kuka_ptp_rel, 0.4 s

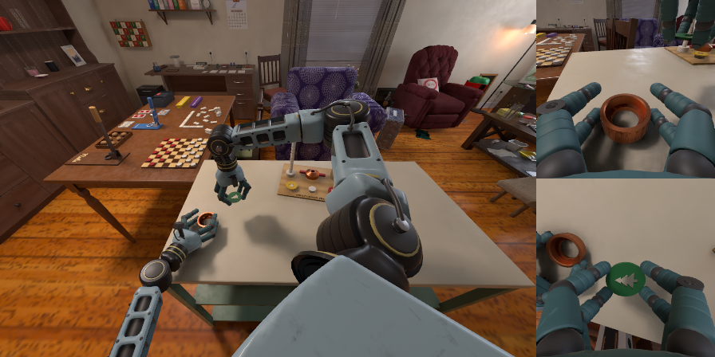R joints 111 69 -119 107 -86 79 -30, 447 -335 104, -1 -1 -100, -41 -91 2, 34, tips 19 -25 131, 19 25 131, -19 25 131, -19 -25 131. L joints 29 -8 -49 59 96 -25 7, 507 -238 33, 33 -93 -17, -94 -34 0, 57, tips 19 37 131, 19 -37 131, -19 -38 131, -19 38 131. Torso joints 666. Base. Head -53 42. Camera 103 -69 573, 44 -59 -68, -80 -60 0

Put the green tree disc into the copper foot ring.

R: PTP_REL {A1 -4.54, A2 -15.66, A3 2.39, A4 -10.36, A5 3.71, A6 -3.13, A7 -26.75}
R: GRIP(18.9)
L: PTP_REL {A1 0.12, A2 0.15, A3 -0.32, A4 0.36, A5 -0.37, A6 0.22, A7 0.73}
L: GRIP(57.9)
SET_torso({t1 -1.4})
